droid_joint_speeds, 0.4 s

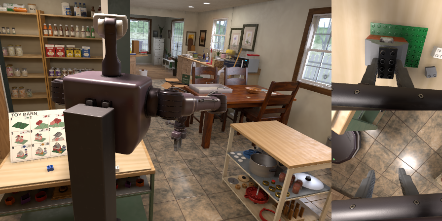R joints 80 39 -100 85 -73 -6 63, 511 -204 121, 0 0 -100, 95 -30 0, 44. L joints 83 32 -102 63 -73 2 60, 584 246 133, 0 0 -100, 88 48 0, 31. Torso joints 887. Base. Camera -696 -381 789, 92 20 -33, 23 -97 5

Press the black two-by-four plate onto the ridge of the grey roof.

[0.00, 0.00, 0.00, 0.00, 0.00, 0.00, 0.00, 0.60, 0.01, 0.01, 0.01, 0.01, -0.01, 0.00, 0.00, 1.00, 0.001, 0.000, 0.000, 0.000]
